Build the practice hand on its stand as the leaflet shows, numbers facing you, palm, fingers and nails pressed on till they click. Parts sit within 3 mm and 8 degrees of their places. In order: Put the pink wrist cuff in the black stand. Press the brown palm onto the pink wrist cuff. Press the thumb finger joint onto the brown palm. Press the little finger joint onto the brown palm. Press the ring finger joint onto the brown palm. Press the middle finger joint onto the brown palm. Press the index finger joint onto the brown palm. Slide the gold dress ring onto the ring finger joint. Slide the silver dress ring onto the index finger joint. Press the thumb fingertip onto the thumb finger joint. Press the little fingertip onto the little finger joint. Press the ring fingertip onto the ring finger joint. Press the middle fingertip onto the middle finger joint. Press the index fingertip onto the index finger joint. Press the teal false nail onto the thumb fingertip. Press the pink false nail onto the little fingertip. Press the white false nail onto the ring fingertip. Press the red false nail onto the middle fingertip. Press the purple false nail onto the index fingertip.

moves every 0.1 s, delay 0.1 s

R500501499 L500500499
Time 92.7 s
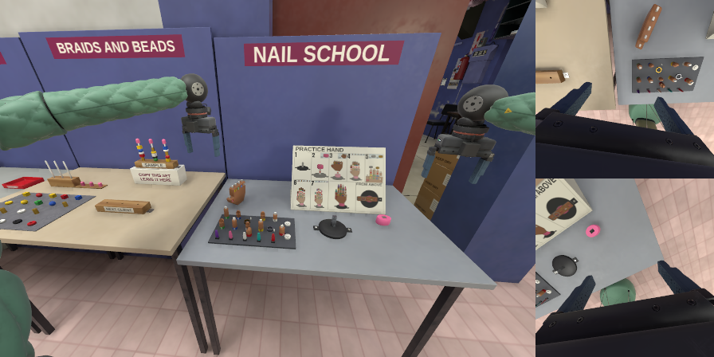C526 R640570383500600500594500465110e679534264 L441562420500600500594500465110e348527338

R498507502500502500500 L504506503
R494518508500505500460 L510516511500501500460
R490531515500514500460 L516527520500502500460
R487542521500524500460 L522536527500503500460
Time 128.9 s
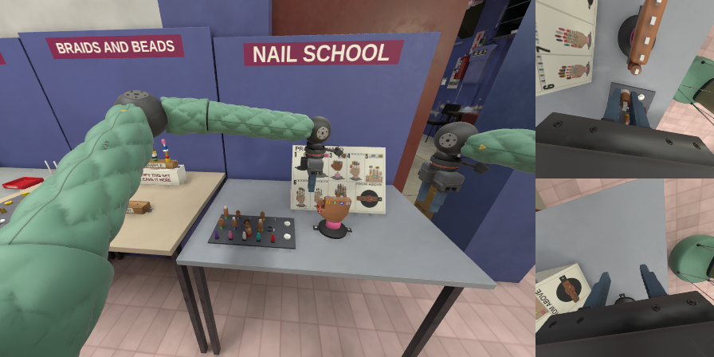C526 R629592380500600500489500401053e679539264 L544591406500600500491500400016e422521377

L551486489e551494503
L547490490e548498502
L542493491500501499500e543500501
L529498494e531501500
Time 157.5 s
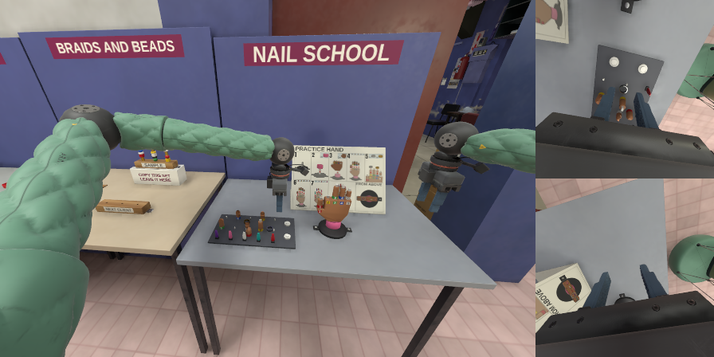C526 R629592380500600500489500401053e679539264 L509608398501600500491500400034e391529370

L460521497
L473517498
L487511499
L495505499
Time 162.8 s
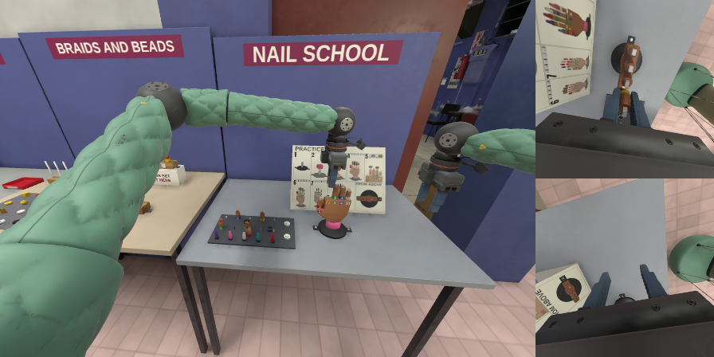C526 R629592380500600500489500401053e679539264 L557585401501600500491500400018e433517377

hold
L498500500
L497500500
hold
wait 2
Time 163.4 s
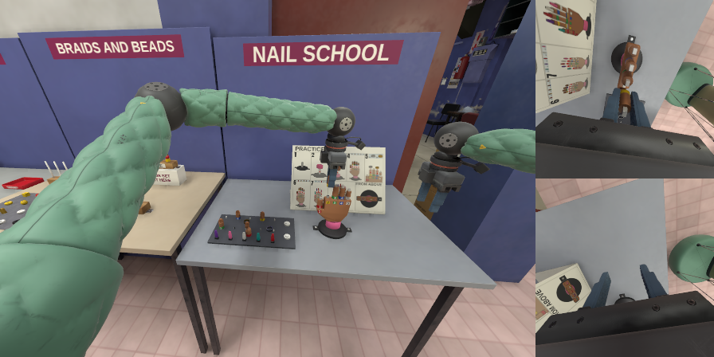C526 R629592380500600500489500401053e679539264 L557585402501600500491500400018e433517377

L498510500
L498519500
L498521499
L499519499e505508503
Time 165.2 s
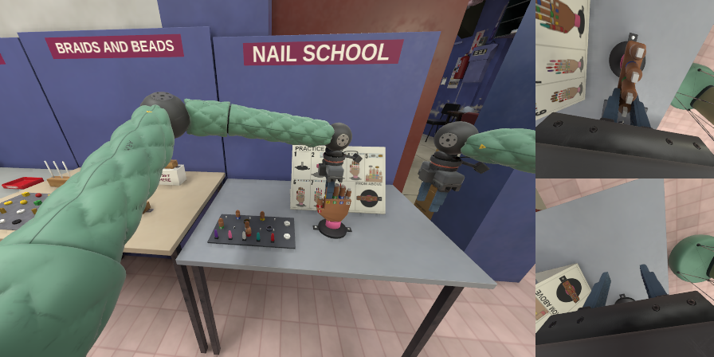C526 R629592380500600500489500401053e679539264 L556597402501600500491500400018e433522379

hold
L498498499500500500516
hold
hold
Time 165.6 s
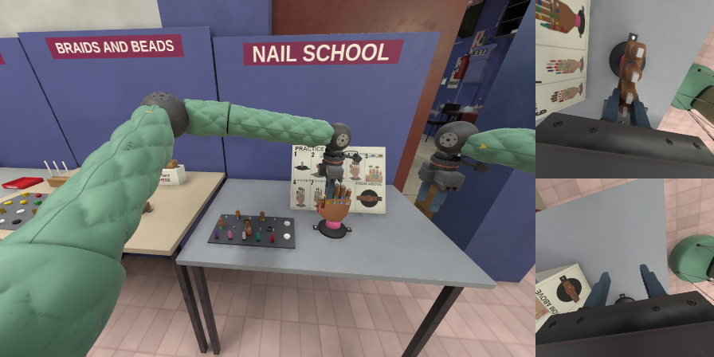C526 R629592380500600500489500401053e679539264 L556597401501600500491500400026e433522379

hold
hold
hold
hold
hold
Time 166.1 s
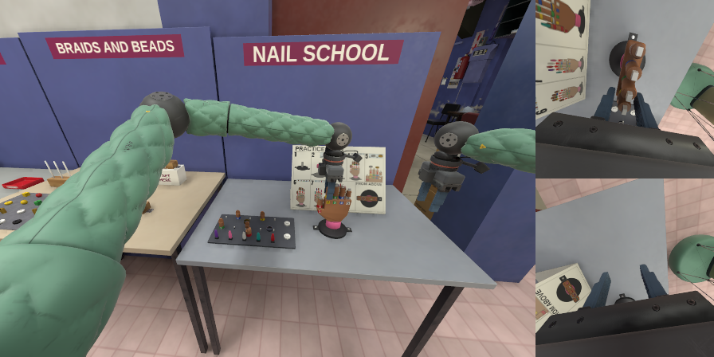C526 R629592380500600500489500401053e679539264 L556596402501600500491500400034e433522379

L495490500
L488483501e493492497
L471489502500499500500e477495496
L454501503500498500500e462502495
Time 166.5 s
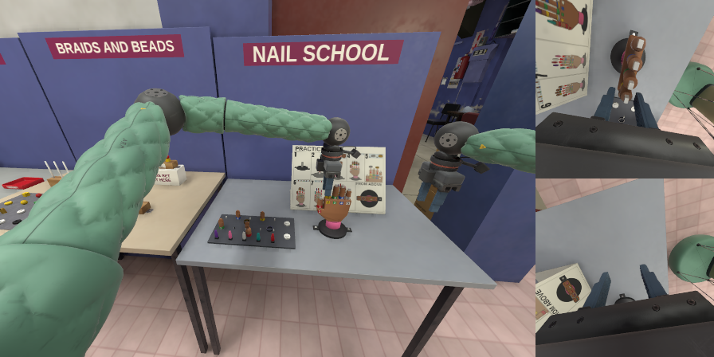C526 R629592380500600500489500401053e679539264 L553592402501600500491500400034e431521378

L446510505500497500500e455510495
L446514505500497500500e456511494
L448517504500497501500e457513493
L449517504500496501500e459513491
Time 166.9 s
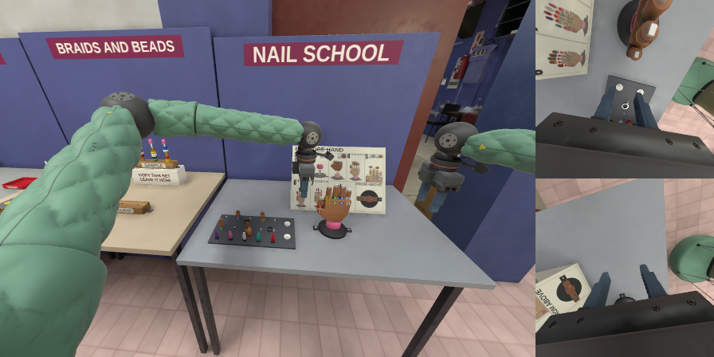C526 R629593380500600500489500401053e679539264 L531596404501600500495500400034e412522375

L448519504500496500500e458514489
L448519504500496500500e459514488
L449520504500496500500e460515487
L450521504500496500500e462516486
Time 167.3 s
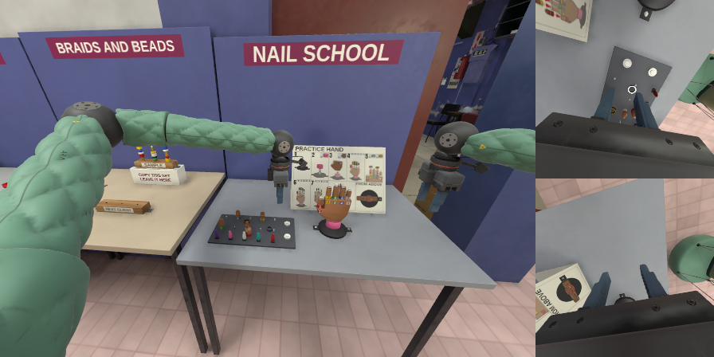C526 R629592380500600500489500401053e679539264 L509604406500600501501500400034e392527370

L450522504500496501500e462517485
L452521504500497501500e466516485
L455522503499497500500e469516485
L462521503500497500500e475515487
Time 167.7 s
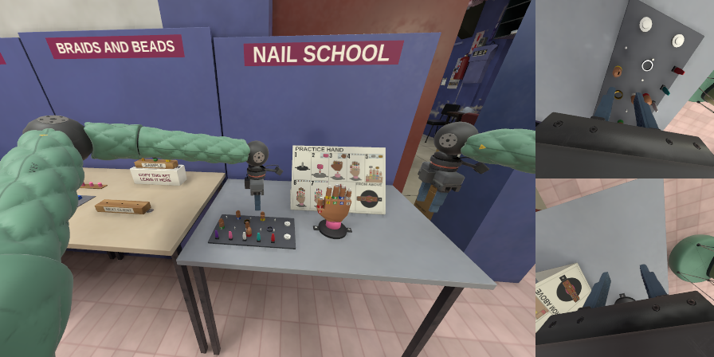C526 R629592380500600500489500401053e680539264 L488613408500600500506500400034e375534363

L474516501
L486511500
L496504500
hold
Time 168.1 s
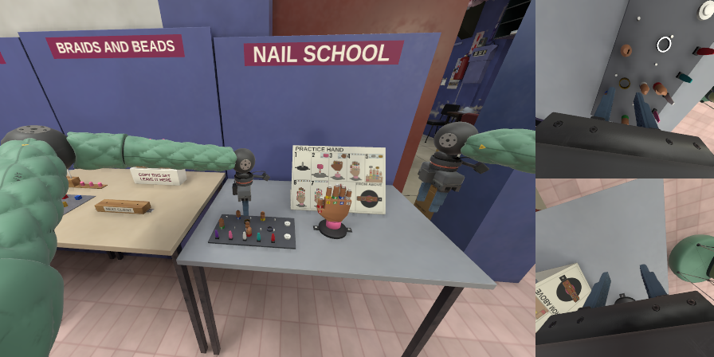C526 R629592380500600500489500401053e680539264 L479619409500600500508500400034e366539358

hold
L500500499
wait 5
L502500499
hold
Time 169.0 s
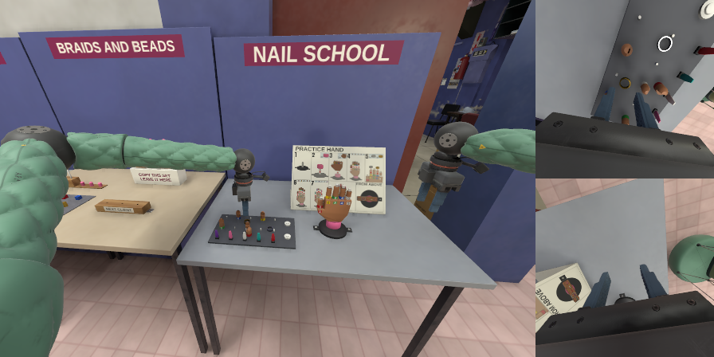C526 R629592380500600500489500401053e680539264 L479619409500600500508500400034e366539358

hold
hold
L500510499
L500521499
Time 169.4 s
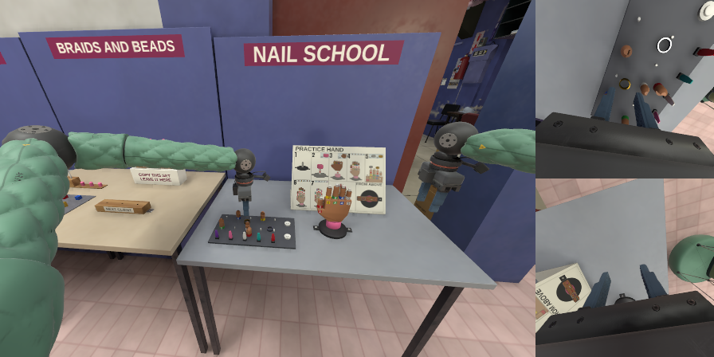C526 R629592380500600500489500401053e680539264 L479620409500600500508500400034e366539359

L500527499e508507507
L500525499
L500519498500500500500
L500512498
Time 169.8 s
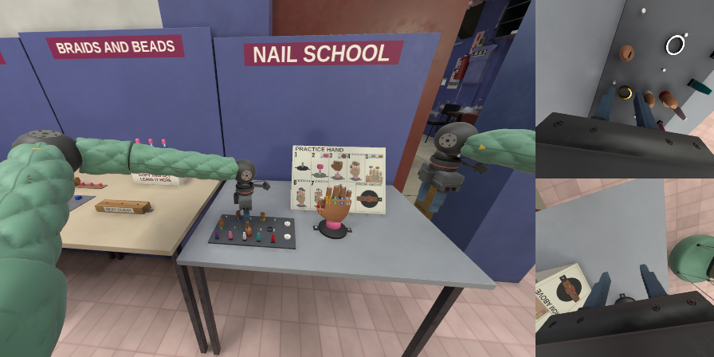C526 R629592380500600500489500401053e680539264 L479631409500600500508500400034e368543360

L500505499
hold
hold
L500500499500500500466
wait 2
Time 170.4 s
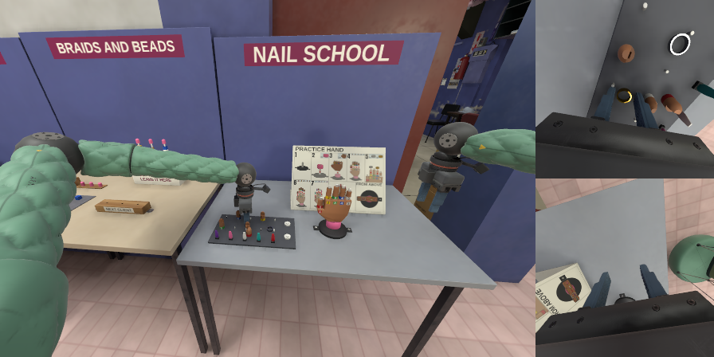C526 R629592380500600500489500401053e680539264 L479632409500600500508500400034e368544361

hold
hold
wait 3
L502488499
L507476499
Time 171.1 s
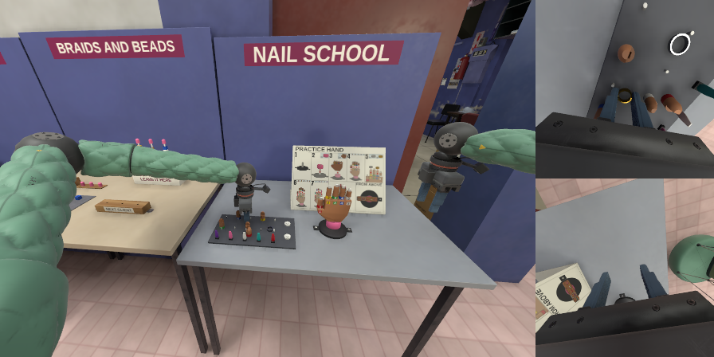C526 R629592380500600500489500401053e680539264 L479632409500600500508500400023e368544361

L519468498e515485507
L532466496500501500500e527480513
L540466495500502501500e532480516
L543468494500503500500e536482517
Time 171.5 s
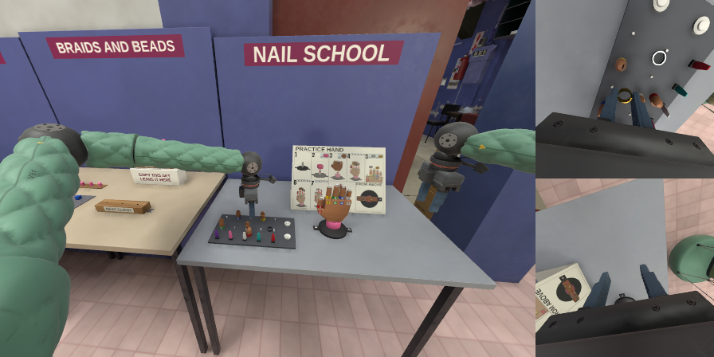C526 R629592380500600500489500401053e680539264 L487620409500600500508500400023e373538363

L545469495500503500500e537481516
L544471495500503500500e539483515
L545471495500503500500e542484515
L546472495500503500500e540484513
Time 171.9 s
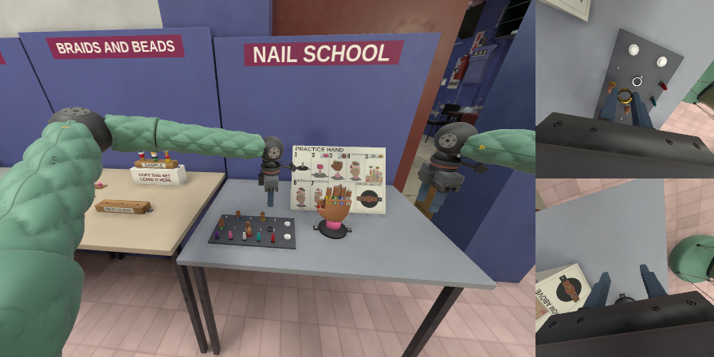C526 R629592380500600500489500401053e679539264 L508605406499600500503500400023e392527370

L545472495500503499500e542485512
L545473494500503499500e543487511
L545474495500503500500e543486509
L546475495500503500500e546487508
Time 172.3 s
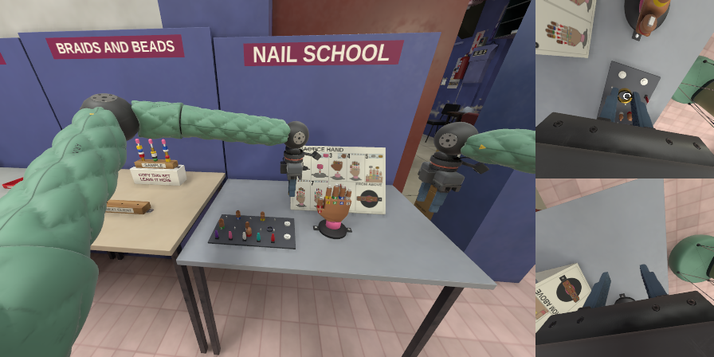C526 R629593380500600500489500401053e679539264 L525594405500600500499500400023e404522373

L547474495500503500500e546488507
L546475495500503500500e546490506
L546477495500503499500e546491504
L546478494e546491502
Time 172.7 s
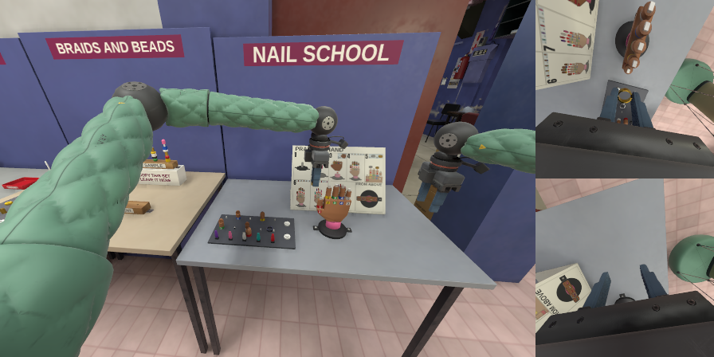C526 R629593380500600500489500401053e679539264 L545583403499600499495499400023e423516376

L543480495501502500500e544493501
L539483496501502500500e541496501
L527491497e530498500
L514498498
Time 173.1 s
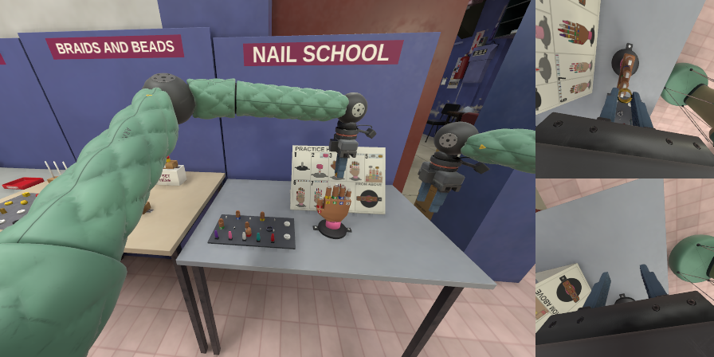C526 R629593380500600500489500401053e679539264 L564574401499600500491500400023e441512376

L504501498500500499500
hold
L498500500
hold
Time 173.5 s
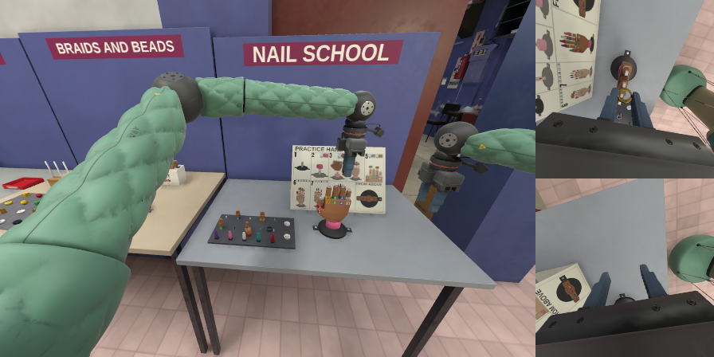C526 R629592380500600500489500401053e679539264 L568574400500600500491500400023e445512376

hold
hold
hold
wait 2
L497500499
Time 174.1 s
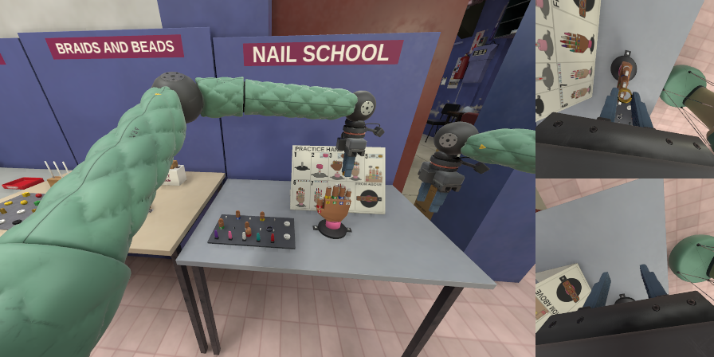C526 R629592380500600500489500401053e679539264 L568574401500600500491500400023e445512376

hold
hold
hold
L499510500
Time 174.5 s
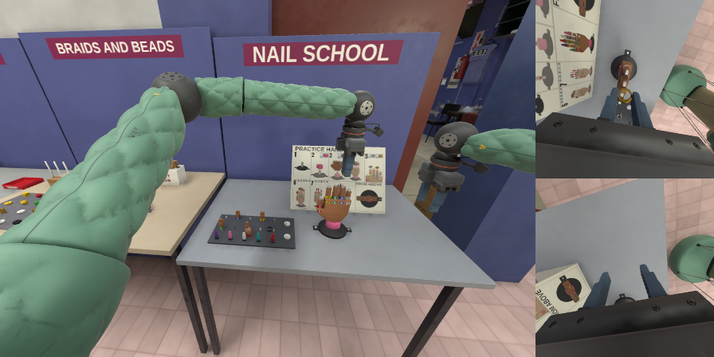C526 R629592380500600500489500401053e679539264 L568574401500600500491500400023e444512376

L499519500
L498524500
L498523499e503510504
L499519499
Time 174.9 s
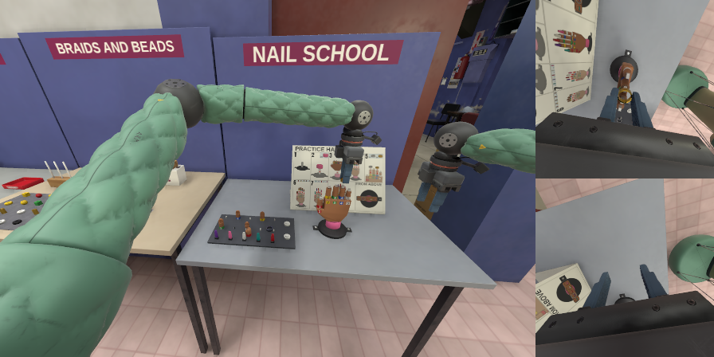C526 R629593380500600500489500401053e679539264 L568582401500600500491500400023e444515377

L499514499
L499512499
L499509499
hold
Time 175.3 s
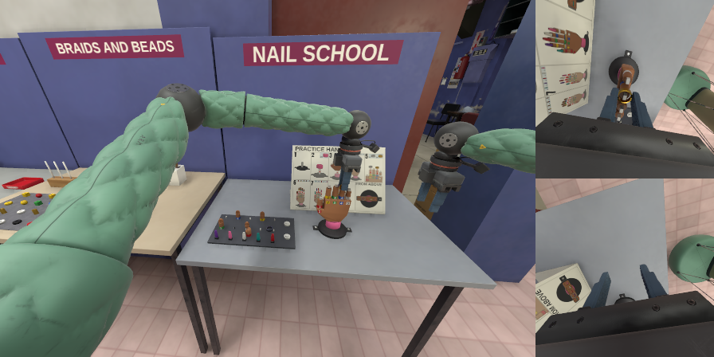C526 R629592380500600500489500401053e679539264 L568588401500600500491500400023e445518378

L499501500
hold
hold
L498508499
L498515499
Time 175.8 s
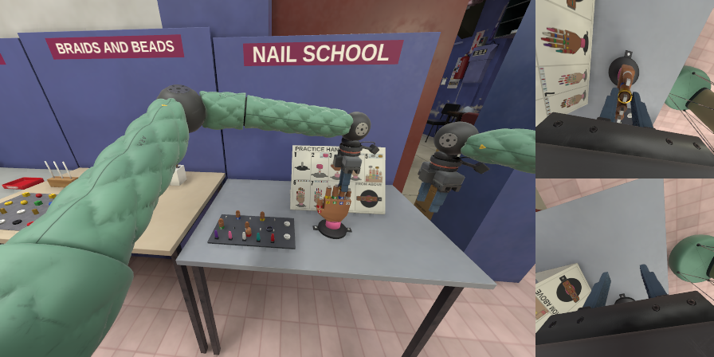C526 R629592380500600500489500401053e679539264 L568588401500600500491500400023e445518378

L499519499
L499519499e506509503
L499515499
L499510499
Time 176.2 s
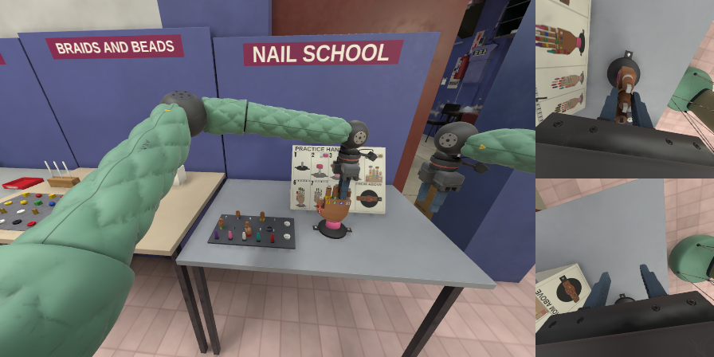C526 R629592380500600500489500401053e679539264 L568596401500600500491500400023e445521379

hold
hold
hold
L499502500500500500511
hold
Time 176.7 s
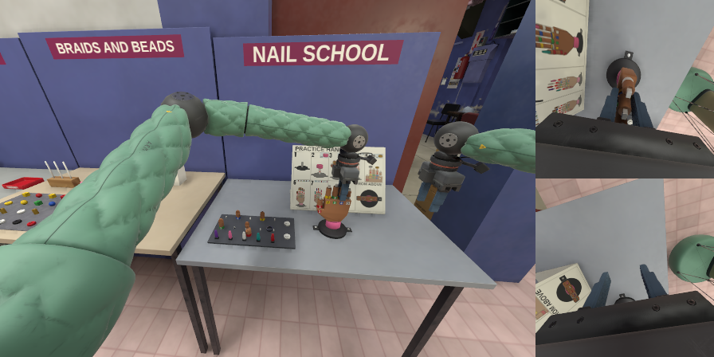C526 R629592380500600500489500401053e679539264 L568598401500600500491500400023e445522380

hold
hold
hold
hold
hold
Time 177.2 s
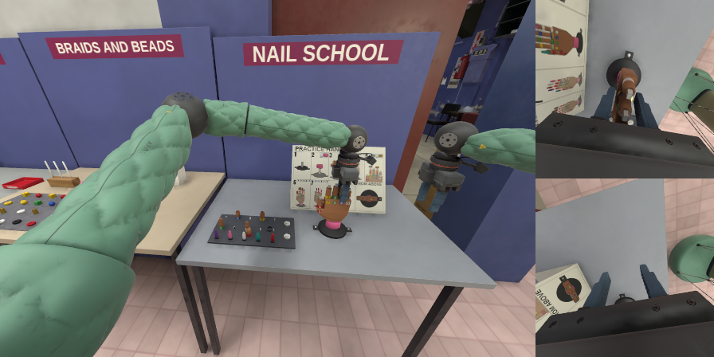C526 R629592380500600500489500401053e679539264 L568598401500600500491500400034e445522380

L498487499
L497473499e500490497
L488462499e490483494
L476462498e480484494
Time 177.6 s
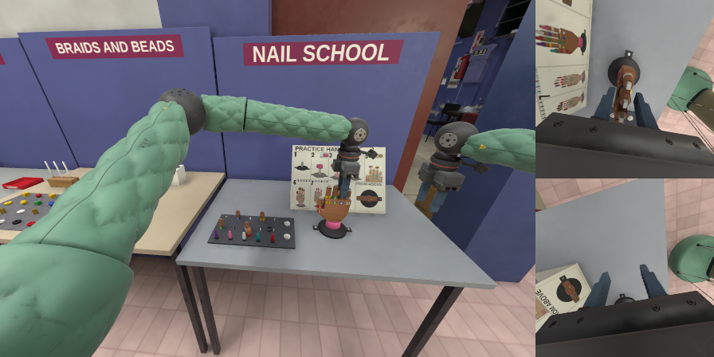C526 R629593380500600500489500401053e679539264 L567591400500600500491500400034e444520379

L461477498e466492495
L451499498e457503497
L446515498e453510498
L447523498e454514498
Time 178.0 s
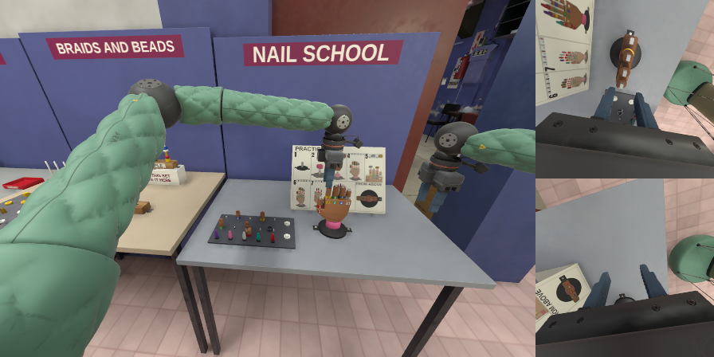C526 R629592380500600500489500401053e679539264 L550584400500600500491500400034e430515377

L451527498e458516497
L452530497e459518496
L454531497e461518495
L455532498e462518494
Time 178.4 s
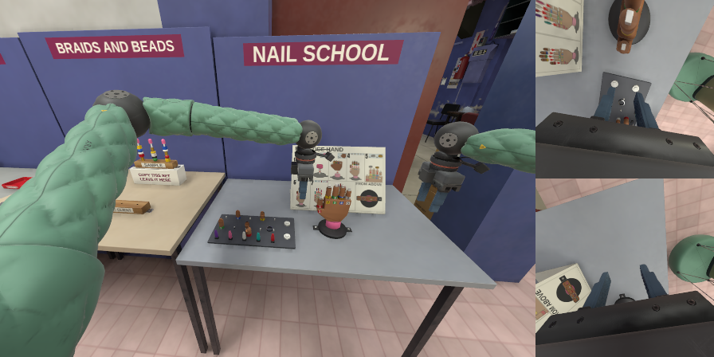C526 R629592380500600500489500401053e679539264 L527598399500600500491500400034e405523374

L456534498e463519493
L457535498
L461535497
L466532497
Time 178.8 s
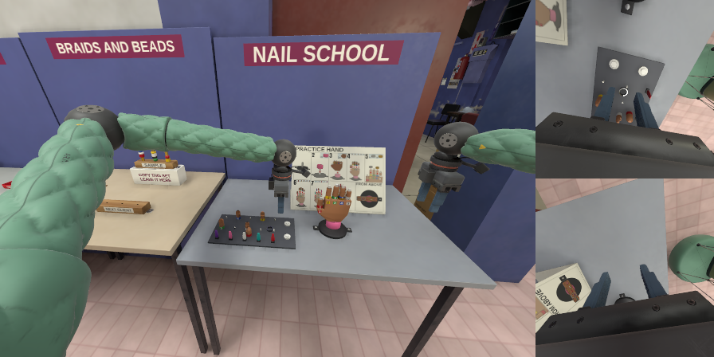C526 R629592380500600500489500401053e679539264 L511610399500600500491500400034e392529371

L477524498
L489513499e495505499
L496506499
hold
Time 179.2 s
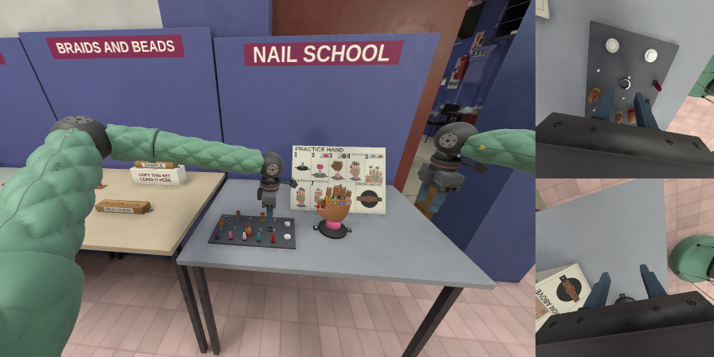C526 R629593380500600500489500401053e680539264 L503619398500600500491500400034e384535369

hold
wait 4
L501500499
hold
hold
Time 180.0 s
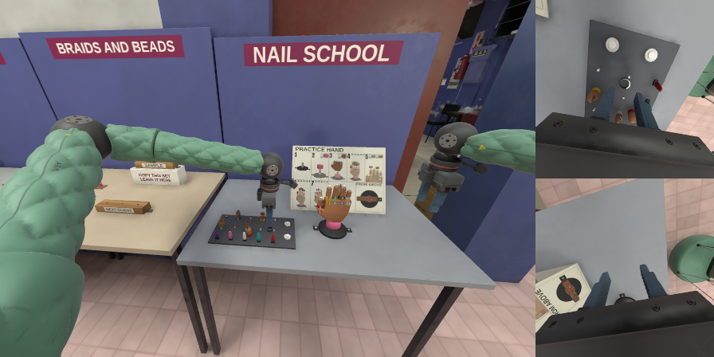C526 R629593380500600500489500401053e679539264 L503619398500600500491500400034e384535369

hold
L500511499
L500521499
L500527500
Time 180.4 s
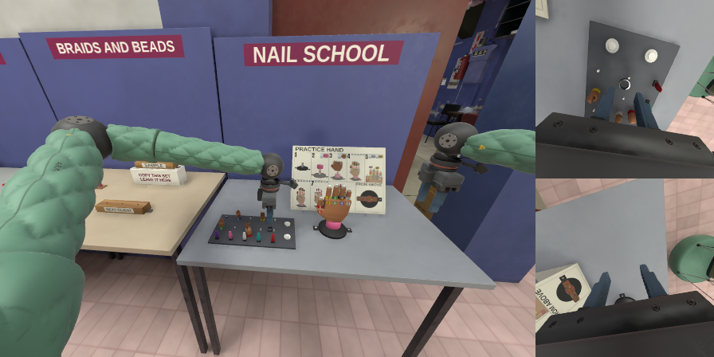C526 R629593380500600500489500401053e679539264 L503622398500600500491500400034e385537370

L499526499e506510505
L499520499e506506504
L500511499501500499500
L500505499
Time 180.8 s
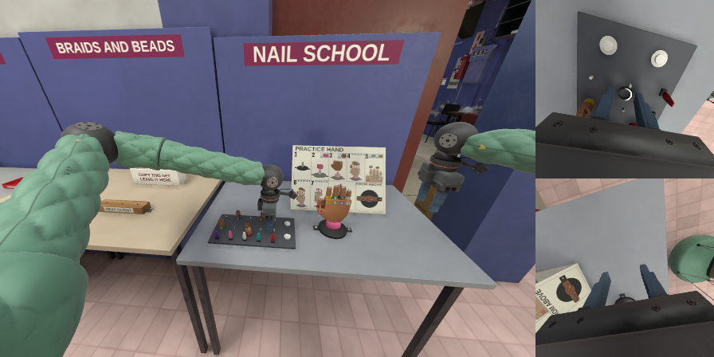C526 R629592380500600500489500401053e679539264 L503631398500600500491500400034e386540370

hold
hold
L500500499500500500466
hold
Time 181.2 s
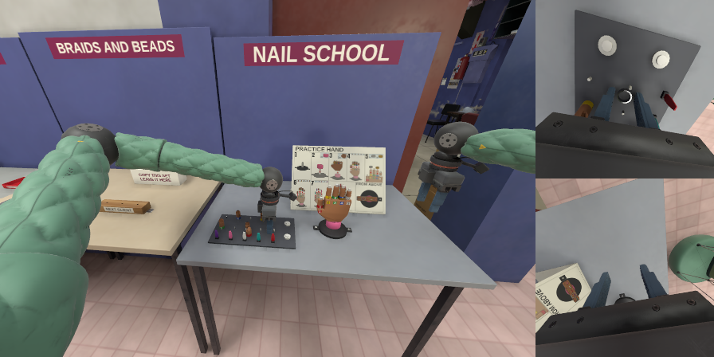C526 R629592380500600500489500401053e679539264 L503632398500600500491500400034e386540371

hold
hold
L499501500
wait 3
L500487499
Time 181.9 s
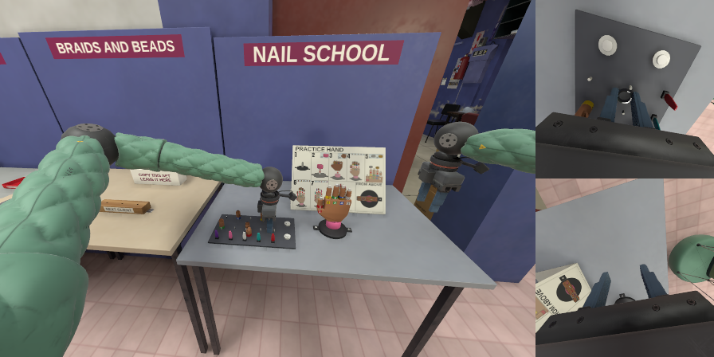C526 R629592380500600500489500401053e679539264 L503632398500600500491500400023e385540371

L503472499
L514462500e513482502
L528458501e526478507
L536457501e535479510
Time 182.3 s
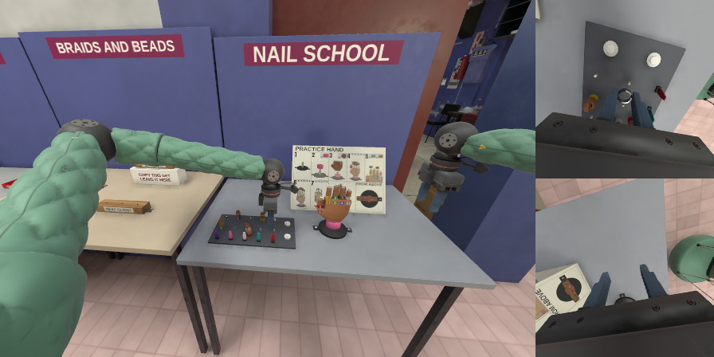C526 R629592380500600500489500401053e680539264 L506622398501600500491500400024e387536370

L539459502e536481510
L540460502e538481509
L541461502e540481508
L542460501e541481507
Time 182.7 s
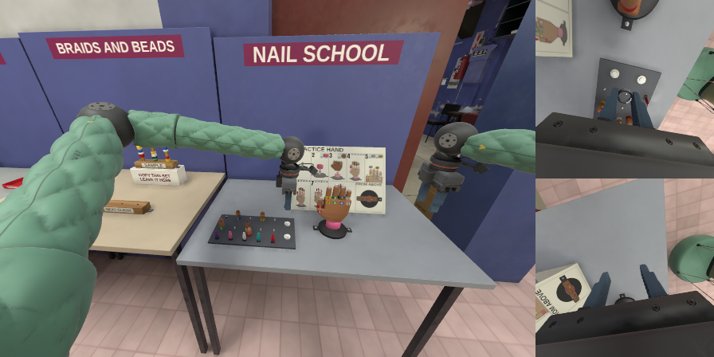C526 R629593380500600500489500401053e679539264 L522604399500600500491500400023e400527373

L542462501e542482506
L542462502e542484505
L542463502e543485504
L539467502e541486502
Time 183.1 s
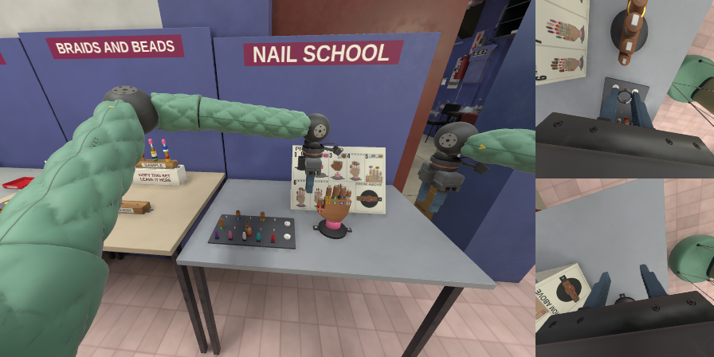C526 R629592380500600500489500401053e679539264 L540587401500600500491500400023e417518375

L536471502e539489501
L525482501e528494501
L514491500
L505497500
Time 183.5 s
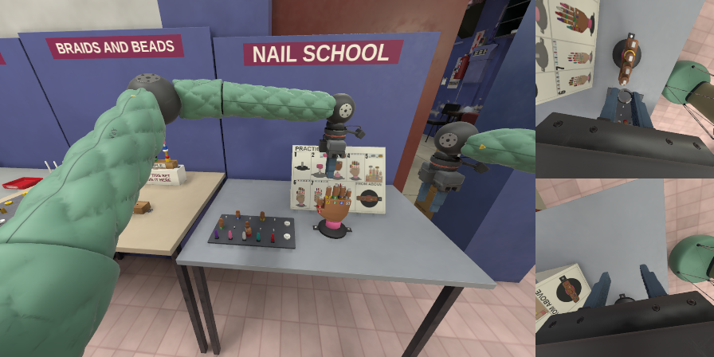C526 R629592380500600500489500401053e679539264 L555575401500600500491500400023e431512375

hold
hold
hold
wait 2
L498500500
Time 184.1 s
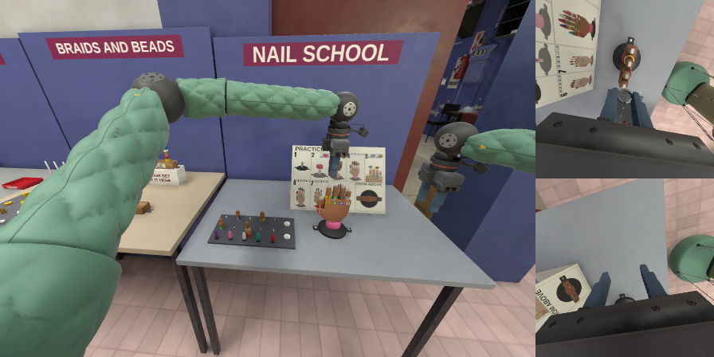C526 R629593380500600500489500401053e679539264 L557574402500600500491500400023e433512375

L497500500
hold
hold
hold
L498510499
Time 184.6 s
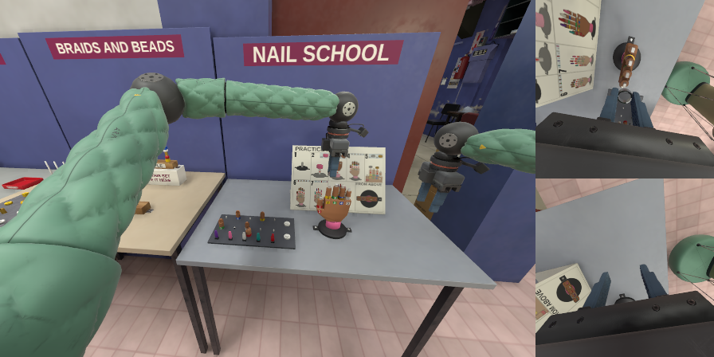C526 R629593380500600500489500401053e679539264 L556574402500600500491500400023e433512375

L498519499
L498524500
L499523500e502510504
L498520499
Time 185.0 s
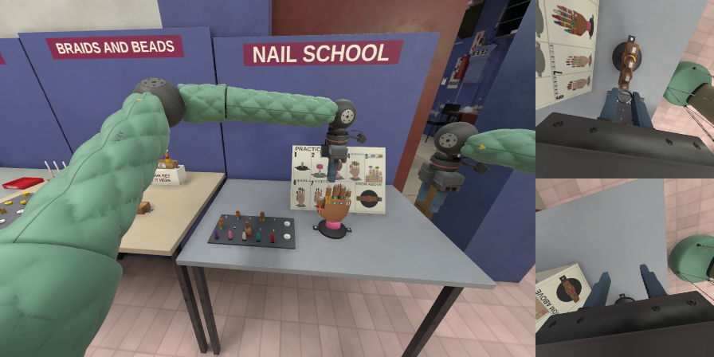C526 R629593380500600500489500401053e679539264 L556581402500600500491500400023e433515377

L499514499
L499511499
L499509499
L498505499
